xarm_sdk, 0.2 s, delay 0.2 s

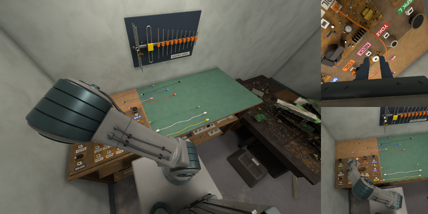R 474 350 136, 39 10 -91, 56 76 32, 23. Base. Camera -6 123 746, 58 -23 -78, -37 -93 0
arm.set_servo_cartesian([474.1, 349.7, 136.1, 160.5, 14.1, 138.7])
arm.set_gripper_position(177)
base.move(0.0, 0.0, 0.0)

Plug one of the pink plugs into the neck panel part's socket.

arm.set_servo_cartesian([534.8, 339.7, 136.6, 157.8, -0.8, 127.8])
